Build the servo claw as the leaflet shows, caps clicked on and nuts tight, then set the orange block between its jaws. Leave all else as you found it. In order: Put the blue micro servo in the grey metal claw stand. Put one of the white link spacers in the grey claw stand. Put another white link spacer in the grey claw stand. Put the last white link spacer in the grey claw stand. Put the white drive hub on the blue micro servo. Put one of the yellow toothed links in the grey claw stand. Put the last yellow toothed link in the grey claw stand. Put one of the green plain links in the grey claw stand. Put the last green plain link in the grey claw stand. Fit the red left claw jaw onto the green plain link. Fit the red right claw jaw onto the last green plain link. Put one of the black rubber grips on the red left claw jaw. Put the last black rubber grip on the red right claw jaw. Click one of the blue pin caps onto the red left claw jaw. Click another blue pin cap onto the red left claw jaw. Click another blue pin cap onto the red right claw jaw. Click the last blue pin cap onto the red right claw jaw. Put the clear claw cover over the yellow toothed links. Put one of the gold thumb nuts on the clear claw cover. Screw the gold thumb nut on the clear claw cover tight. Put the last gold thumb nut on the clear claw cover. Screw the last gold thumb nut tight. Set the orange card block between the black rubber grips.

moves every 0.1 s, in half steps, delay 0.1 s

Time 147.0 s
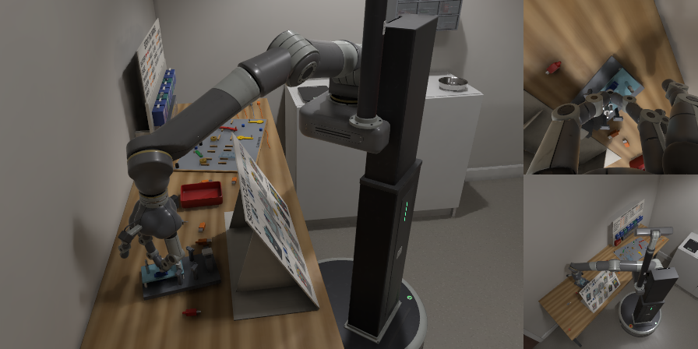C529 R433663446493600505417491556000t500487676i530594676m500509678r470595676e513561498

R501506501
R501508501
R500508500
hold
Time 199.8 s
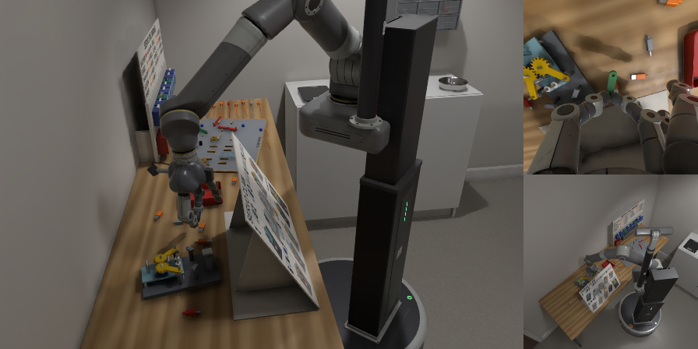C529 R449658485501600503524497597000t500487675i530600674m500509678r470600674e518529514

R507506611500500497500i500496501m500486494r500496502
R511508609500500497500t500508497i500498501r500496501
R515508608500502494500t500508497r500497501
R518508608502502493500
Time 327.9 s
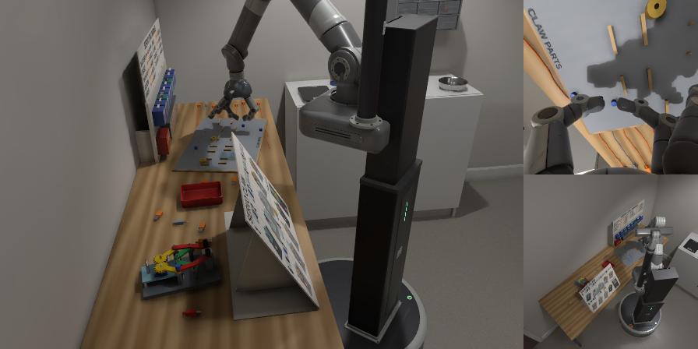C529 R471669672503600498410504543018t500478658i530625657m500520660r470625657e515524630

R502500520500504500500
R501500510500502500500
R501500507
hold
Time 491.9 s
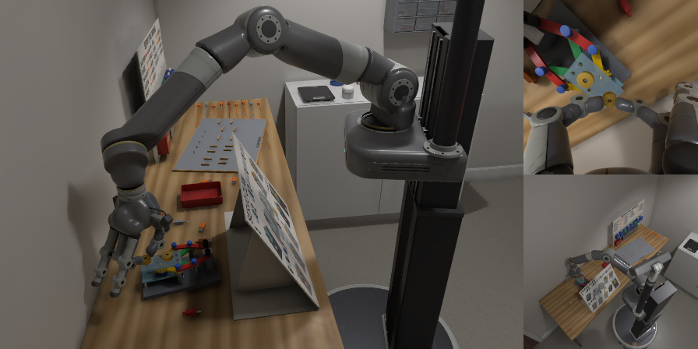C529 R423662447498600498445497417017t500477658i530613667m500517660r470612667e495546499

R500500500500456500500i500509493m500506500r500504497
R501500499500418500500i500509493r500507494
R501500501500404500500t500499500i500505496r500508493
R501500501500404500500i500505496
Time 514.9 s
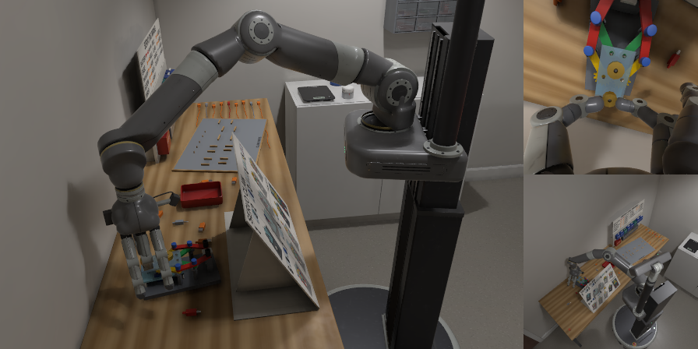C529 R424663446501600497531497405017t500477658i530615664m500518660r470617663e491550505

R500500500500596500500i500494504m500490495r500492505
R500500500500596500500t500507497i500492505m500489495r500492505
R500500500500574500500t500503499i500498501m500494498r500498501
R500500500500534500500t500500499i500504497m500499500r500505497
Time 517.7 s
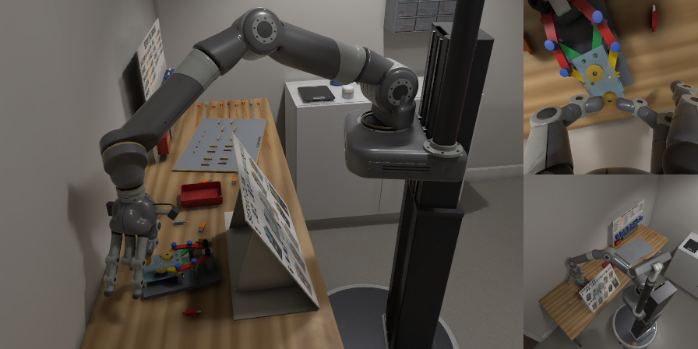C529 R423663447499600498471497404017t500477658i530605671m500518660r470613667e493548501

R500500500499522501500t500499500i500504498m500501500r500501499
Rt500498500m500502500
R500500500500496500500t500496500i500503498m500504500
R500500500500464500500t500496500i500504497m500506500r500505496
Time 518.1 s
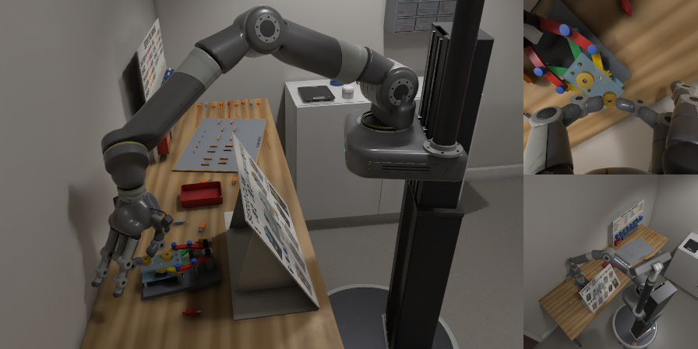C529 R423663447498600497446497416019t500476658i530607670m500519660r470609669e494546500

R500500500500424500500t500498500i500511492r500506496
R501500501500406500500i500513491r500514489
R503500500500404500500i500511492r500512490
R500500500500404500500i500508494r500507494
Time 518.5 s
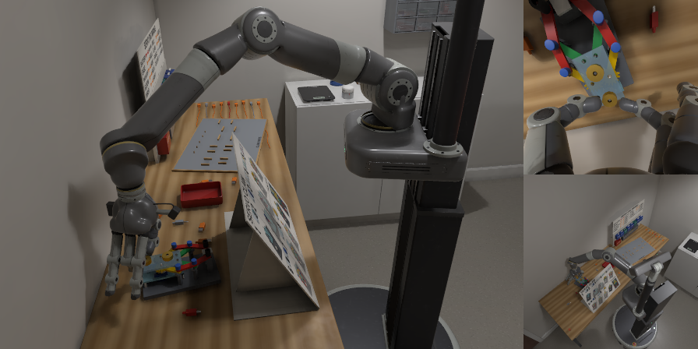C529 R423663446500600497490497401027t500474658i530616664m500524660r470613667e493548503

R500500500500404500500t500502500i500506495m500499500r500508493
R501500501500404500500t500506500m500495500
R501500501500404500500t500505500e489518515
R500500500500426500500t500504500m500495500r500504496
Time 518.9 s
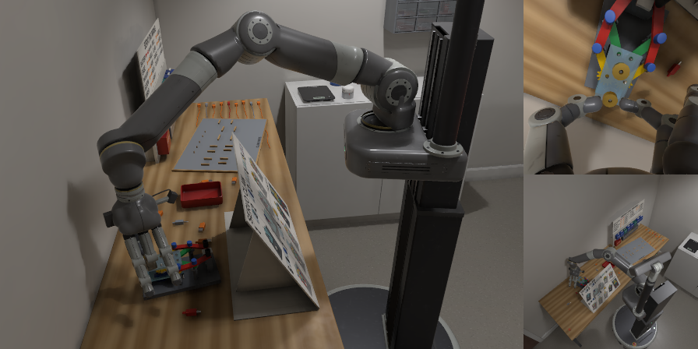C529 R424663447502600497561497421024t500475658i530624657m500523660r470621661e491551506

R500500500500466500500t500498500m500495500
Rm500495500
Rt500501499i500499501m500496498r500503498
R499502501500524500500t500503498i500494505m500496497r500501499
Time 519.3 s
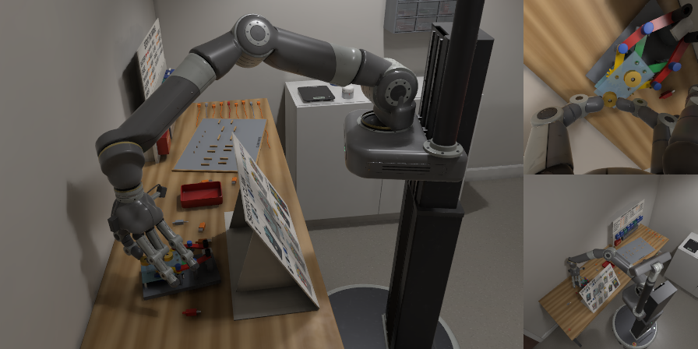C529 R424663446503600498584497445018t500476658i530625657m500517661r470620661e490553507

R499502501500562500500t500505498i500493506m500495497r500499501
R497500500500588500500i500493506m500494497r500495504
R499500499500596500500i500492506m500493497r500494505
R499500499500598500500t500505498m500492496
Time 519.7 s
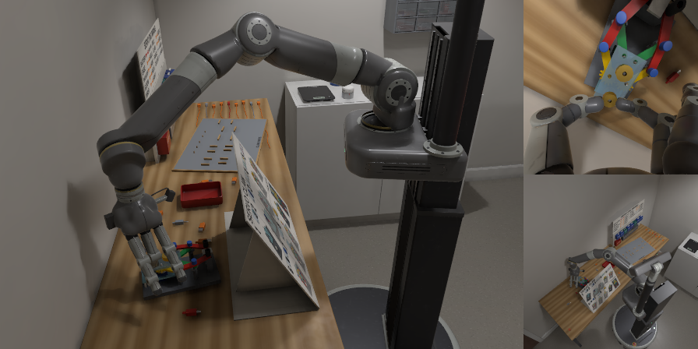C529 R424663446502600497555497417018t500477658i530619662m500518660r470620661e491551506

R500500500500596500500t500506498i500494504m500491496r500494504
R499500501500596500500i500493504m500490496
R499500501500596500500i500492505m500489495r500494504
R499500501500586500500t500507497i500492505r500492505e508492488
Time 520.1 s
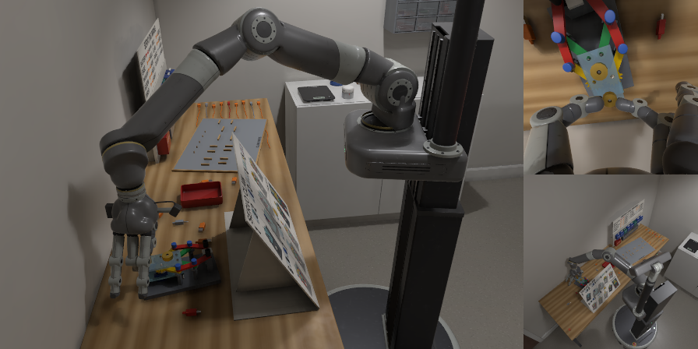C529 R423663447499600497483497401017t500477658i530611668m500518660r470613667e493548502

R500500500500550500500i500492505m500488494r500492505
R500500500500516500500t500508496i500493504r500492505
Ri500494503r500493504
hold
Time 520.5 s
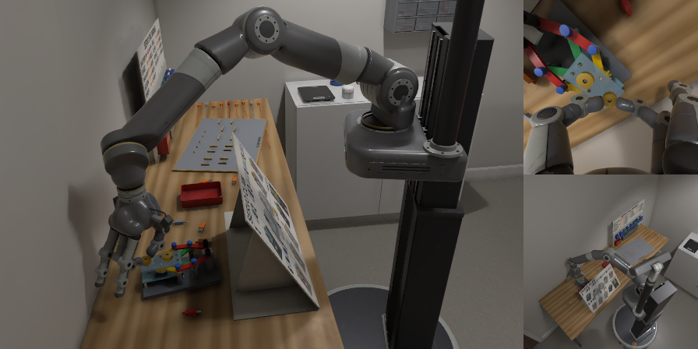C529 R423663447498600498445497417017t500477658i530601674m500518660r470604672e494547500

Rt500506497m500491495r500498501
Rt500502499i500501499m500497499r500502499
Rt500499500i500502499m500501500r500503498
R500500500500498500500t500497500m500503500
R500500500500488500500t500496500m500504500
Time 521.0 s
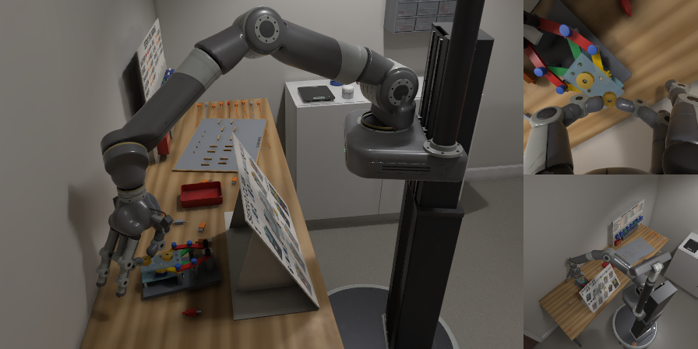C529 R423663447498600498445497416018t500477658i530599674m500518660r470602673e494547500

R500500500500452500500t500496500i500506497m500506500r500506497
R500500500500418500500t500498500i500514491r500513492
R500500500500404500500i500516490r500516489
R501500501500404500500i500516489r500513490
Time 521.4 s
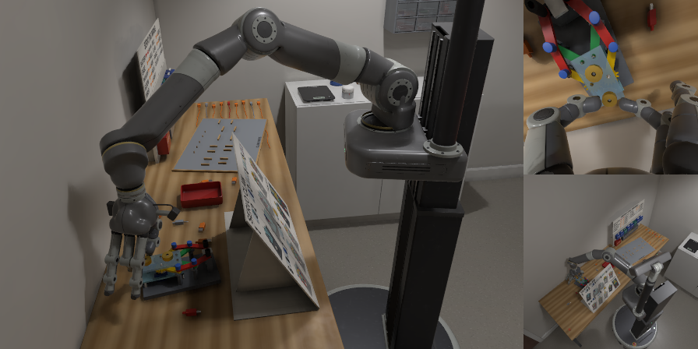C529 R423663446499600497486497401027t500473658i530608669m500524660r470611668e493548502

R501500501500404500500i500511491r500510492
R500500500500404500500t500505500i500509493m500496500r500507494
R501502501500404500500t500506500m500494500
R503502500500406500500
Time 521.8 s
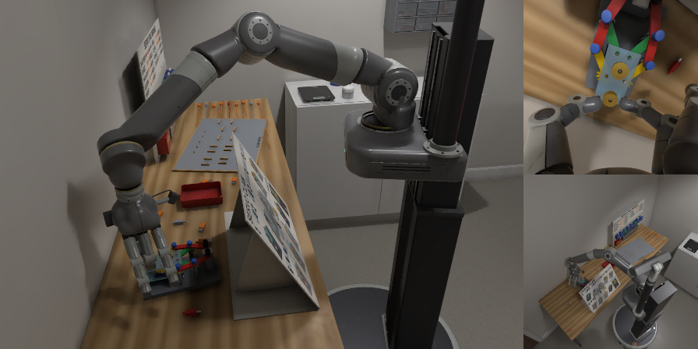C529 R424663447502600498565497424022t500476658i530624657m500521661r470624657e490552506

R500498500500438500500t500500499m500494500
R500500500500478500500m500498499
Rt500501498i500497502m500496497r500496503
R500500500500504500500i500495504r500493506
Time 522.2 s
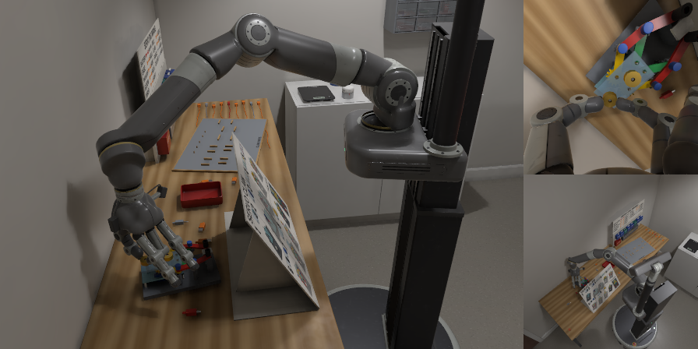C529 R424663447502600498584497445018t500477657i530625657m500518660r470625657e490552507

R500500500500534500500t500503499i500493505m500495498r500493506
R500500500500572500500i500493506m500494497r500493505
R499500499500592500500t500504499i500493505m500493497r500492506e505492493
R499500499500596500500i500493505m500492497r500492506
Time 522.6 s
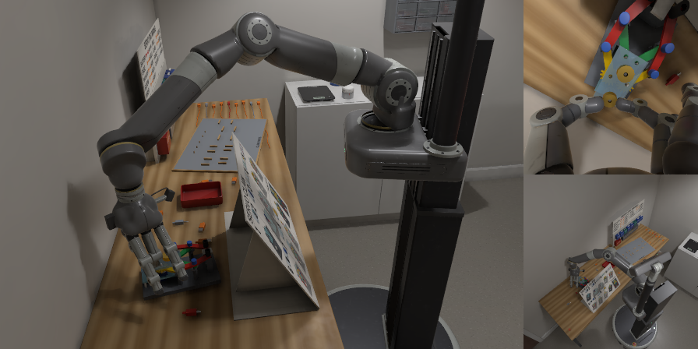C529 R424663446501600498550497414018t500477657i530616664m500518660r470615665e491551506

R499500501499596499500t500505498i500492505r500492505
R499500501499596499500t500506498i500493505m500491496r500493504
R499500501500598500500i500493504m500490495r500494503
R500500500500596500500t500507497i500493504m500489494r500493504
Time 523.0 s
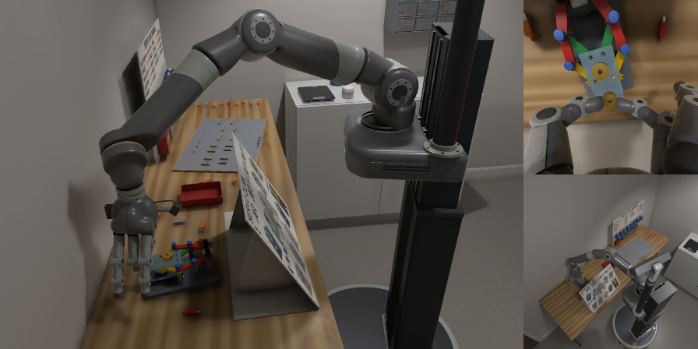C529 R423663447500600497487497401017t500477658i530608669m500518660r470606670e492549504

R499500499500576500500t500504498i500498501m500494497r500498502
R499500499500538500500t500500499i500504498m500499500r500502499
Rt500498500m500501500
R500500500t500497500m500503500r500503498
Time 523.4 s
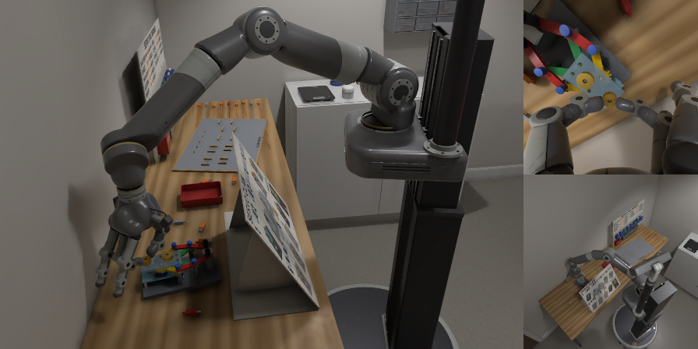C529 R423663447499600498445497417018t500477658i530607670m500518660r470604672e494547500

R500500500500478500500t500496500m500505500
R500500500500438500500t500498500i500506496m500506500r500507496
R501500501500412500500i500511492m500504500r500512492
R501500501500404500500i500512491r500513490
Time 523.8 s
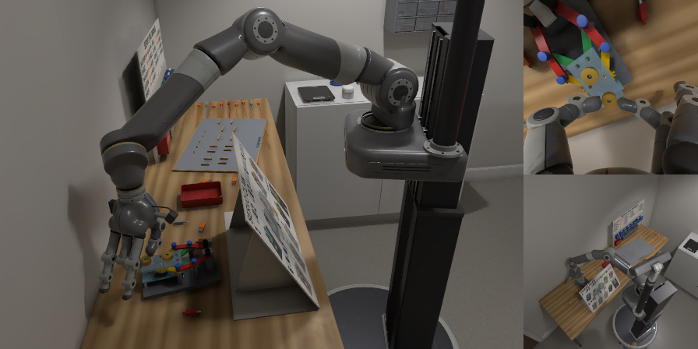C529 R423663446499600497473497404026t500474658i530611667m500523660r470610668e493548501

R501500501500402500500i500510492r500511491
R501500499500404500500i500506495r500507494
R500500500500404500500t500506501i500504497m500495500r500505496
R501502501500404500500
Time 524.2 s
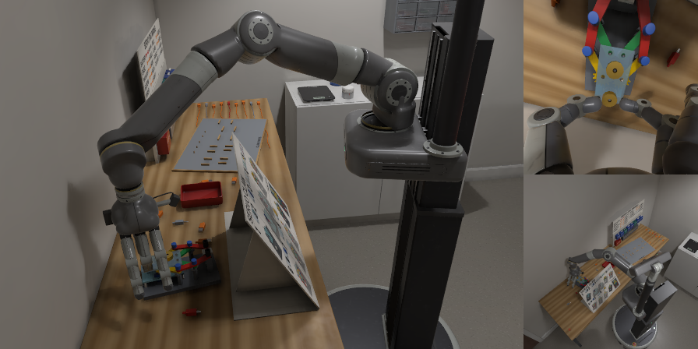C529 R424663446501600497546497412027t500474658i530623658m500524660r470622659e491550505

R501500501500414500500t500505500i500501499m500495500
R500498500500450500500t500499500m500495500e494510508
Rm500495500
Rt500500499m500498499
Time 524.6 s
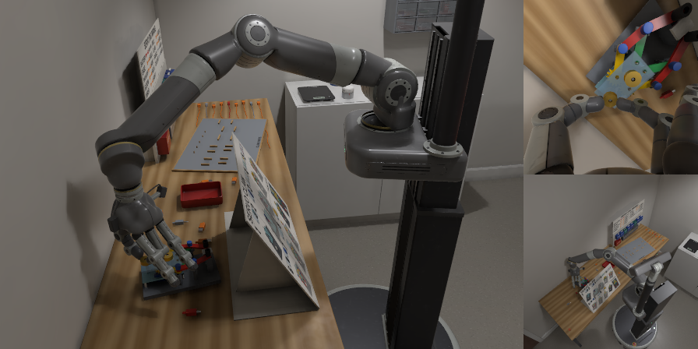C529 R424663447503600498584497445018t500477658i530622660m500518661r470625657e490553507

R500502500500510500500t500504497i500500499m500494496r500495504
R499502501500546500500t500507496i500497503m500490494r500493506
R500500500500580500500i500494505m500489494r500493506
R499500499500594500500t500507497i500493505m500488494r500492506
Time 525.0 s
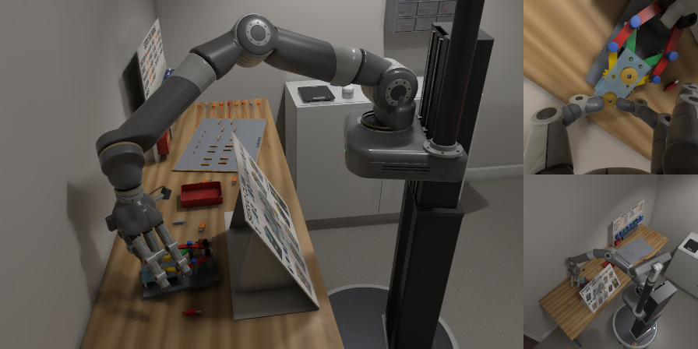C529 R424663447502600498568497427017t500477658i530618663m500518660r470620661e490553507

R499500499500598500500i500493505r500492506
R499500499500596500500i500494504r500492506
R500500500500596500500i500494504r500492505
R499500501500596500500i500494504r500492505
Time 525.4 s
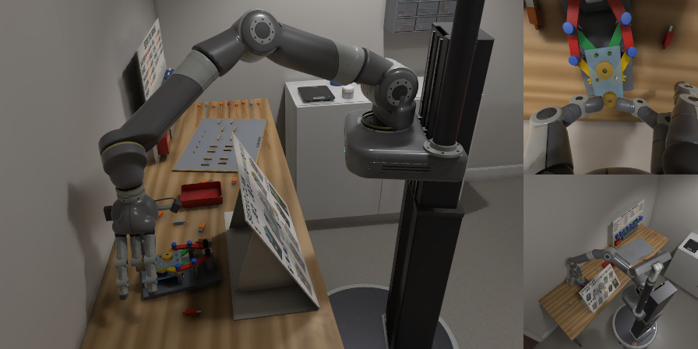C529 R423663446500600497501497400018t500477658i530610669m500518660r470611668e492549504

R500502500500596500500m500489495r500493504
R500502500500568500500t500503499i500500499m500495498r500500501
Rt500499500i500504497m500501500r500505497
Rt500498500i500504497m500503500
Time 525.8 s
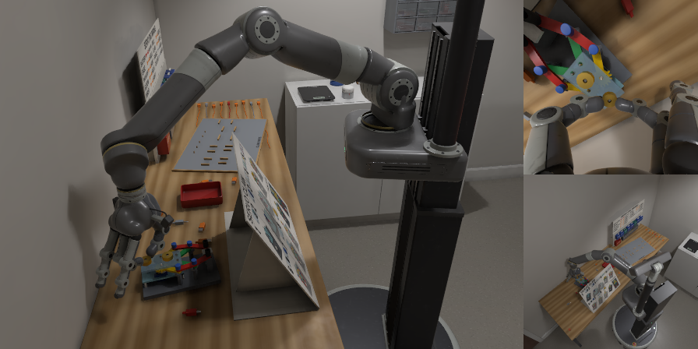C529 R423663447499600498446497416016t500477658i530605672m500517660r470606671e494547500

Rt500496500m500504500
R500500500500468500500t500495500m500505500r500499500
R500498500500428500500t500497500i500506496m500505500r500509493e489510524
R501498501500408500500t500499500i500510493r500512491
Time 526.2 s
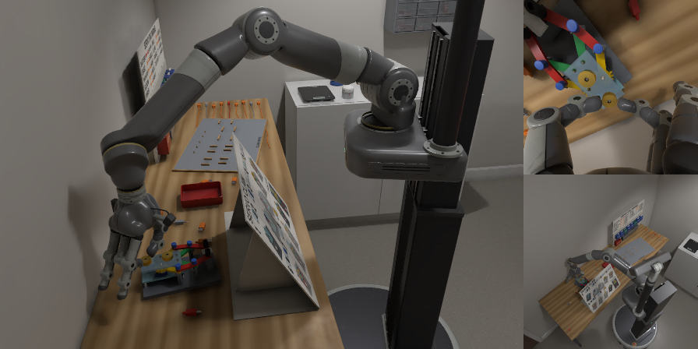C529 R423663446499600498462497408025t500473658i530609669m500521660r470602674e494547500

R501500501500404500500i500512491r500522484
R501500499500402500500t500501500i500510492
R500500500500404500500
R500502503500404500500t500506500i500504496m500495500
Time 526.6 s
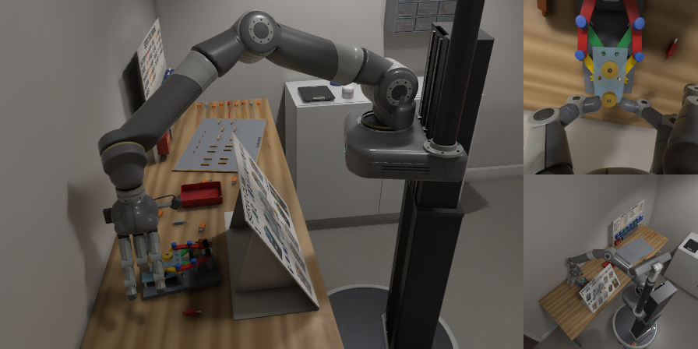C529 R424663446501600498543497410027t500473658i530622659m500524660r470621661e491551506

R501502501500404500500r500504496
R500498500500422500500m500495500
R500498500500462500500t500498500m500495500
Rm500495500
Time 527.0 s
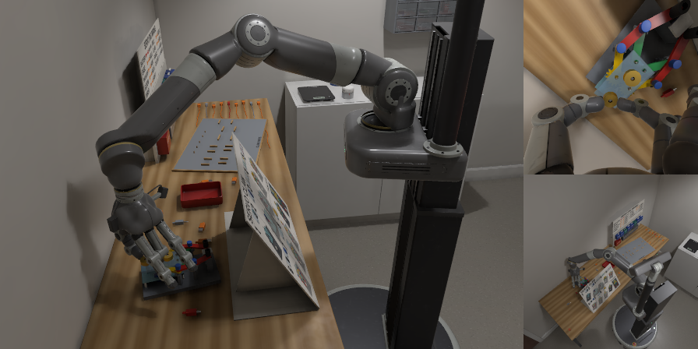C529 R424663447502600498583497445018t500478658i530624657m500519660r470621660e490553507

Rm500495500
R500502500500522500500t500501499i500500501m500498499r500504497
R497502500500558500500t500505498i500497503m500495497r500501499
R496500501500586500500t500507497i500493506m500491495r500497503
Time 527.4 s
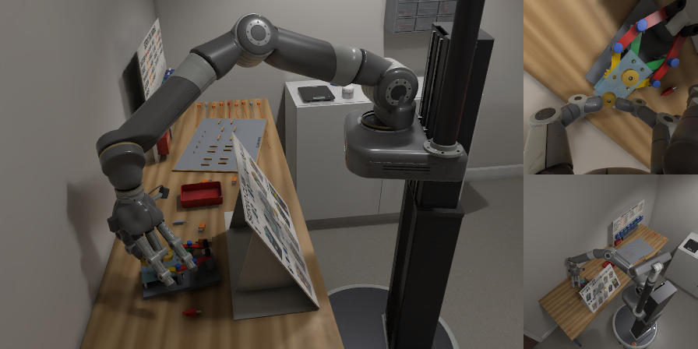C529 R424663446502600498576497435018t500476658i530625657m500517660r470622659e490553507

R497500500500596500500t500508497i500493506m500489494r500492506
R499500501500596500500i500492506r500492506e506490492
R499500501500596500500t500508497i500492506m500488494r500492506
R501500501500598500500i500492506m500488494r500492505
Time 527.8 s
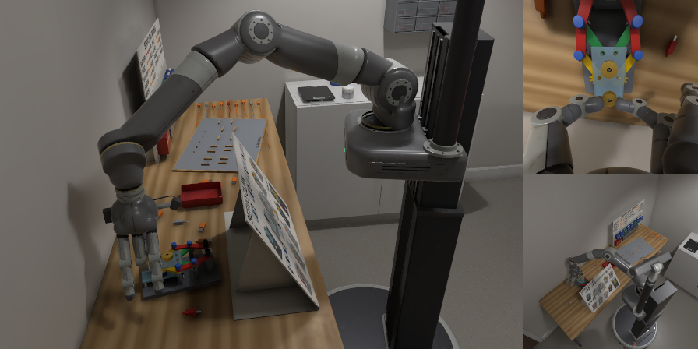C529 R423663446501600497514497401017t500477658i530616664m500517660r470615665e491550505

R499500501500598500500i500492505r500492505
R499502501500590500500i500492505r500492505
R500502500500556500500i500492505r500492505
Ri500492505r500492505
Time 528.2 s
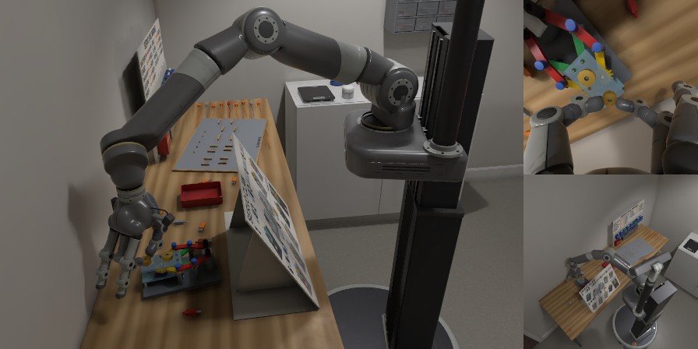C529 R423663447499600498448497415017t500477658i530606670m500517660r470605671e494547501

Rt500508496i500492504
hold
Rt500506497i500499501m500491495r500499500
Rt500502499i500503499m500497498r500501499
Rt500499500m500501500
Rt500498500i500502499m500502500
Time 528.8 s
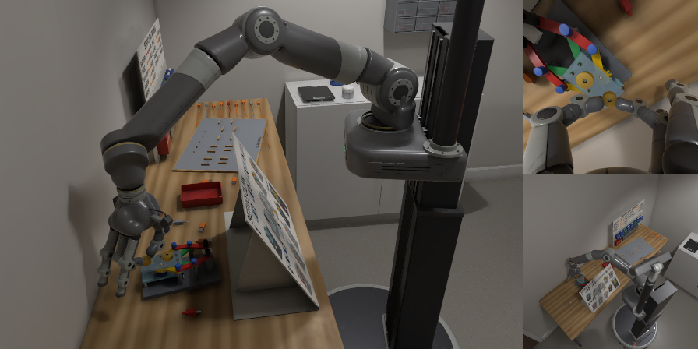C529 R423663447498600498445497416017t500477658i530600674m500517660r470599675e494547500

R500500500500492500500t500496500m500504500
R500500500500456500500t500495500m500505500
R500500500500420500500t500497500i500512493m500505500r500512493
R501500501500404500500t500499500i500517488r500516490
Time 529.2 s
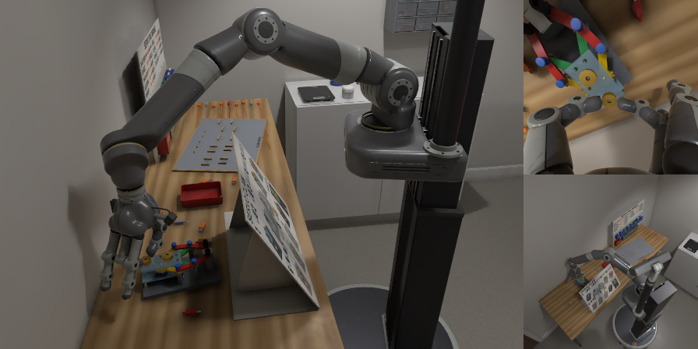C529 R423663446499600498466497406024t500473658i530602674m500521660r470600674e494548501

R501500501500402500500i500516488r500516489
R500500500500404500500t500501500i500509492r500514489
R500500500500404500500i500508493r500510492
R501500501500404500500i500508493
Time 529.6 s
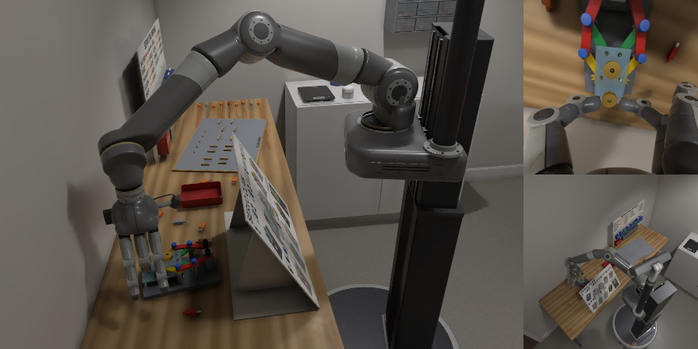C529 R424663446501600498548497412027t500473658i530615665m500524660r470621660e491551505

R501500501500406500500t500502500i500510492m500498500r500504497
R499500501500434500500t500505500m500495500e492514512
R499500501500474500500m500495500
R500500500500496500500t500504500m500495500
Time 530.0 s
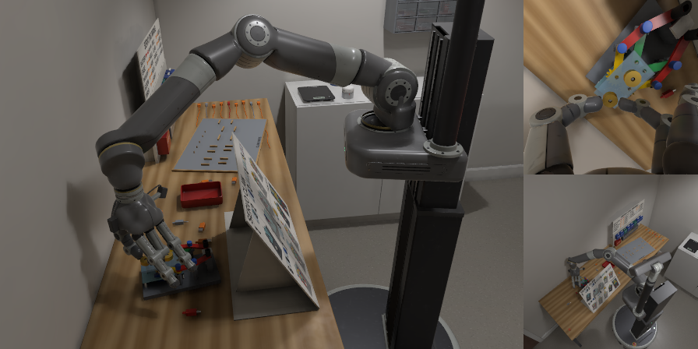C529 R424663447502600498584497445021t500476658i530621660m500521660r470625657e490553507

Rt500503500m500495500
Rt500503500m500500499
R500500500500502500500t500502498i500501499m500495497r500499501
R501502499500532500500i500499500r500497502e511486479
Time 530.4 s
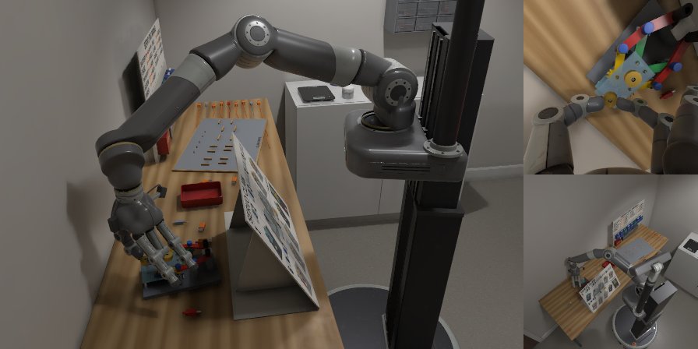C529 R424663447502600499584497445017t500479659i530623659m500519660r470625657e489553508

R501502499500576500500t500502498i500499501m500493498r500497503e525468450
R501500499500600500500i500499500m500494498r500497502e529466438
R499500499500604500500t500504498i500501499m500493498r500495504
R499502501500602500500t500506497i500499500m500493497
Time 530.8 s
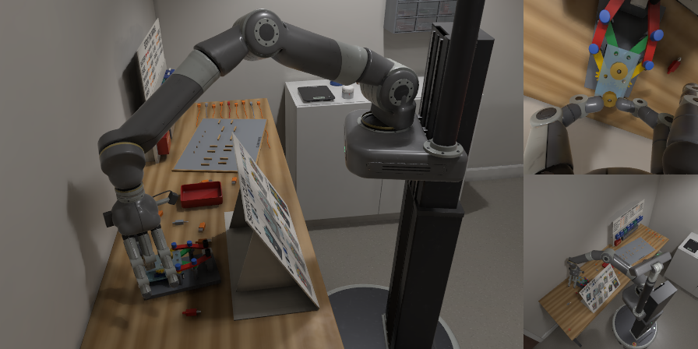C529 R423663446501600497539497408018t500477658i530620661m500518660r470621660e494548499

R501500501500600500500i500495504m500493497r500495504e515488472
R500500500500588500500i500494505m500492497r500495504
R499502499500564500500
R500502500500548500500t500507496i500496503m500490495r500496502
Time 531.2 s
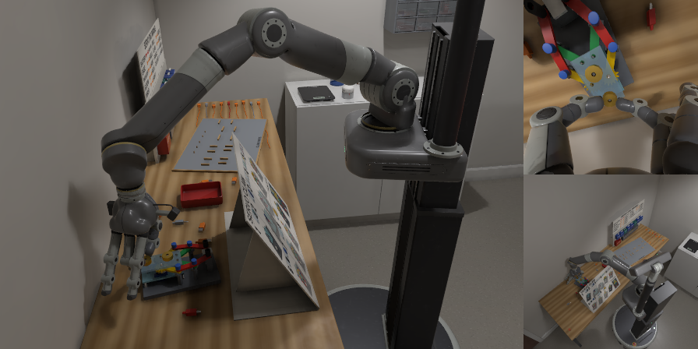C529 R423663447499600497470497405018t500477658i530616665m500518660r470615665e497545493

R501502499500542500500t500508496i500499501m500489494r500497502
R500502500500532500500t500504498m500494497r500499500
R500500500t500500501i500501499m500500501r500502499
Rt500498500m500502500
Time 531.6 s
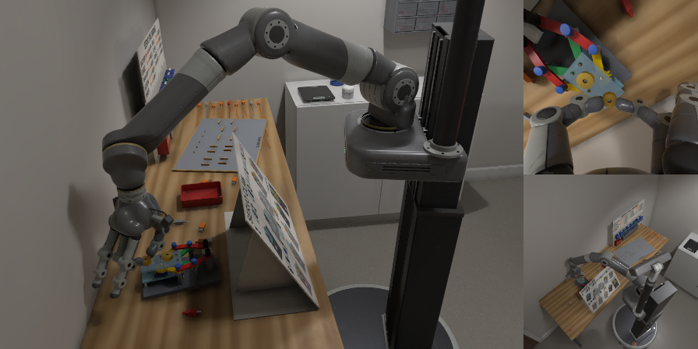C529 R423663447499600497445497416017t500477658i530614666m500517660r470612666e499545491

Rt500496500i500501499m500504500r500502499
R500502500500476500500t500495500m500505500
R500500500500436500500t500497500i500505496m500506500r500504497
R500498500500408500500t500499500i500507494m500504500r500507494
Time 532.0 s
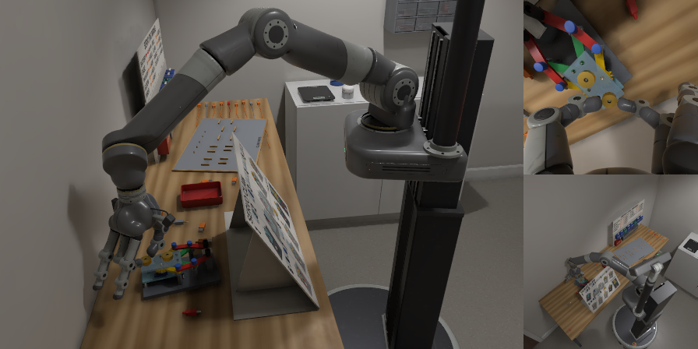C529 R423663446499600497458497409024t500474658i530615665m500521660r470614665e498545491

R501498501500400500500i500507494m500502500r500508494
R501500501500400500500i500506495r500506495
R501502501500400500500r500504497
R500500500500398500500
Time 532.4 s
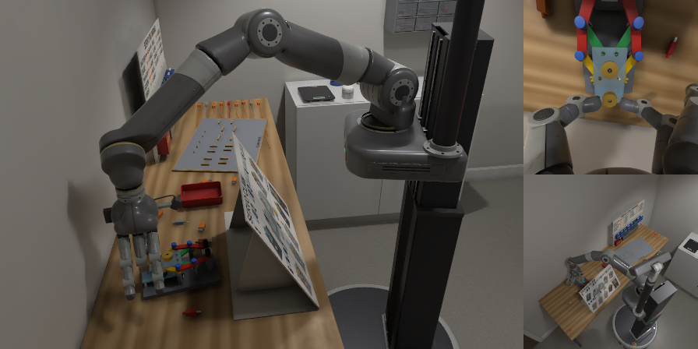C529 R424663447501600497542497409028t500473658i530624658m500524660r470622659e495547498

R500500500500398500500t500501500i500501499r500503497
R501500501500424500500t500505500m500495500r500502498
R501500501500466500500
R500500500500492500500t500505500m500495500
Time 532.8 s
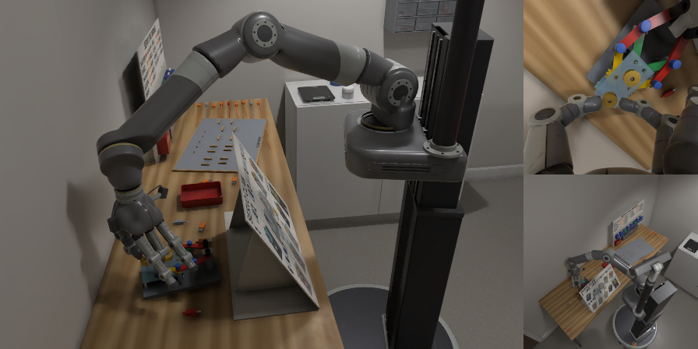C529 R424663447502600499583497444023t500475658i530624657m500522660r470623659e493549500

Rm500495500
Rt500503500m500495500
Rt500501499m500496498r500502498
R500500500t500501498i500497503m500495497r500500499
Rt500503498i500495504m500494497r500499500
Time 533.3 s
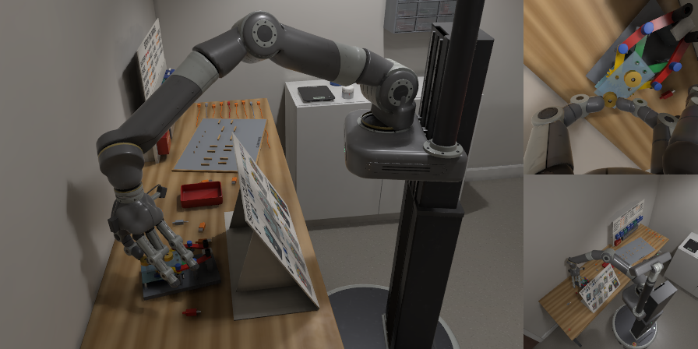C529 R424663447502600498584497445017t500478658i530625657m500518661r470622659e493549500

R500500500500514500500i500494505
R500500500500540500500r500502498
R500500500500556500500i500497502
R500500500500562500500t500504498i500497502m500494497r500504497
